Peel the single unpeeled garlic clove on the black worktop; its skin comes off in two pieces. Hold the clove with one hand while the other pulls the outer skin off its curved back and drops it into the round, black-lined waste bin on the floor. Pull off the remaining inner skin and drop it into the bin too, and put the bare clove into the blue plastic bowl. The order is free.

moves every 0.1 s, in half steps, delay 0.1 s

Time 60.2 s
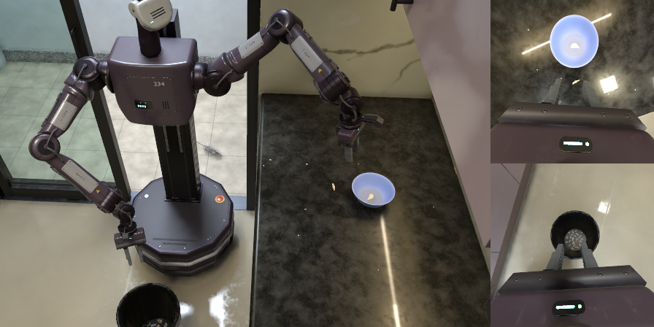C548 R396905486515588454405500470033e330790529 L589787516518598489449500414041e532709586

hold
hold
hold
hold
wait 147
done
